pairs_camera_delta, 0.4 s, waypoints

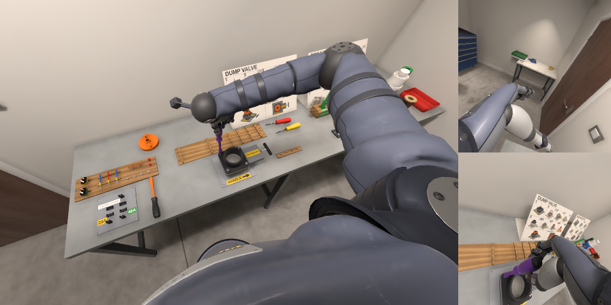R -35 -93 647, 2 54 84, 32 -81 50, 20, tips 15 27 124, 25 64 125, 6 59 124, -10 43 56, -22 42 51. L -506 -2 180, -65 -15 74, 63 -65 42, 96, tips 15 12 123, 21 -106 124, 4 -106 125, -13 -107 122, -28 -104 102. Base. Head -22 57. Camera 1614, 0 -54 -84

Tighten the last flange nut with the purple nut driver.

R: position x=+0 y=-3 z=+2 rotation rx=+0.0 ry=-25.9 rz=-40.0 grip=-15 thumb thumb_x=+3 thumb_y=+19 thumb_z=-6 index index_x=-3 index_y=-15 index_z=-6 middle middle_x=-1 middle_y=-4 middle_z=-2 ring ring_x=+0 ring_y=+0 ring_z=+0 little little_x=+1 little_y=-1 little_z=+0 | L: position x=+1 y=-1 z=+0 rotation rx=+0.0 ry=-0.1 rz=+0.0 | base forward=+0 left=+0 turn_left=+0.0 | head pan=+0.1 tilt=-0.1
